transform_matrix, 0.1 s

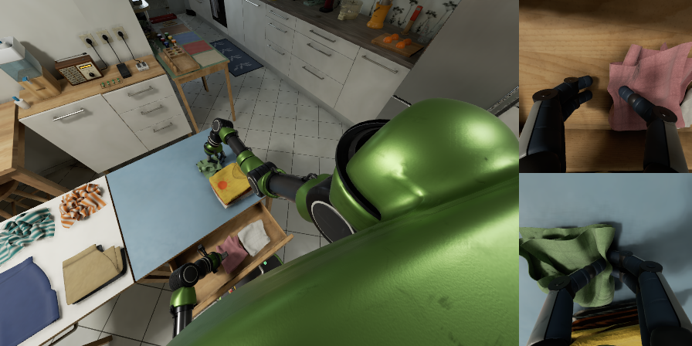R 682 -176 836, 0 0 -100, -15 -99 0, 0, tips 0 -7 143, 12 8 145, -12 8 145. L 259 77 731, 9 -5 -100, 1 -100 5, 37, tips 0 28 145, 12 -26 147, -12 -26 146. Base. Camera 89 -40 1620, 43 -31 -85, -58 -82 0
right matrix: 0.988 -0.153 0.000 0.682 -0.153 -0.988 -0.003 -0.176 0.000 0.003 -1.000 0.836; gripper: 0.000; thumb: 0.000 -0.007 0.143; index: 0.012 0.008 0.145; middle: -0.012 0.008 0.145
left matrix: 0.996 0.008 0.088 0.259 0.012 -0.999 -0.045 0.077 0.087 0.046 -0.995 0.731; gripper: 0.037; thumb: 0.000 0.028 0.145; index: 0.012 -0.026 0.147; middle: -0.012 -0.026 0.146
base: 0.000 0.000 0.000

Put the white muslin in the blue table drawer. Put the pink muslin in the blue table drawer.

right matrix: 0.988 -0.153 -0.001 0.682 -0.153 -0.988 -0.003 -0.176 0.000 0.003 -1.000 0.835; thumb: 0.000 0.000 0.140; index: 0.012 0.002 0.143; middle: -0.012 0.001 0.143
left matrix: 0.996 0.008 0.092 0.259 0.012 -0.999 -0.038 0.077 0.092 0.039 -0.995 0.742; thumb: 0.000 0.027 0.145; middle: -0.012 -0.026 0.147
